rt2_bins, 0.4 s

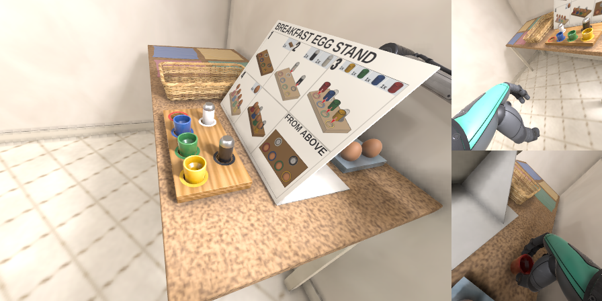R 671 -509 841, -1 0 -100, 99 14 -1, 36, tips 15 17 124, 24 68 125, 7 69 126, -10 41 59, -21 40 53. L 393 368 988, 1 -1 -100, -94 34 -1, 62, tips 15 -8 124, 24 -85 126, 6 -85 125, -10 -41 66, -22 -39 59. Base. Head -18 20. Camera 252 -29 1104, 70 -29 -65, -29 -95 11

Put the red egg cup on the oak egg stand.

0 123 129 168 128 128 128 197 129 130 127 128 128 128 128 128 128 127 129 127 128 129 126 128 128 128 128 128 128 89 128 128 128 128 128 128 128 128 128 128 128 128 128 128 128 128 128 128 128 128
